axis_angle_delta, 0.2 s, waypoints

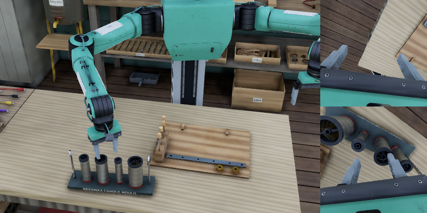R 728 -425 940, -1 0 -100, 43 -90 0, 59. L 622 356 1048, 0 0 -100, 0 -100 0, 110. Camera 1808 -308 1923, -81 6 -59, 8 100 -1

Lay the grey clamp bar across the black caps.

right position: -0.9 4.9 0.6; rotation: 0.00 0.01 1.00 6.4
left position: 0.0 0.0 0.0
